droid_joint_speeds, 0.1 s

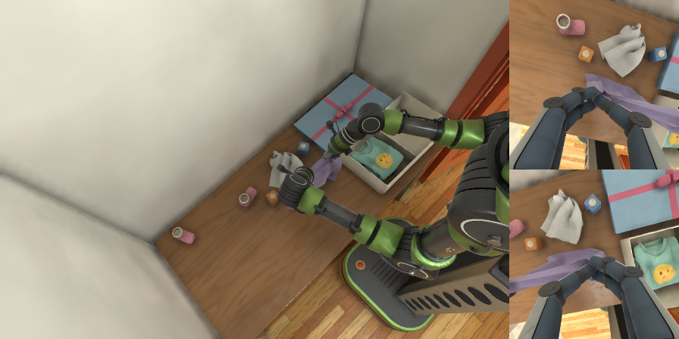R joints -34 3 94 25 -60 122, 479 74 233, 25 0 -97, -15 -99 -4, 0, tips 0 -6 144, 12 2 146, -12 3 146. L joints 18 -6 103 43 -89 80, 476 261 232, 25 1 -97, 19 -98 4, 0, tips 0 8 144, 12 -3 146, -12 -4 146. Torso joints 835. Base. Camera 155 529 1257, 42 -18 -89, -65 -75 -15

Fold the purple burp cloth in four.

[-0.10, -0.15, -0.03, 0.03, 0.11, 0.08, 1.00, 0.000, 0.000, 0.000, 0.000, 0.000, 0.000, 0.000, 0.000, 0.000, 0.05, -0.18, -0.02, -0.05, 0.04, -0.12, 1.00, 0.000, 0.000, 0.000, 0.000, 0.000, 0.000, 0.000, 0.000, 0.000, 0.000, 0.000, 0.000, 0.00]
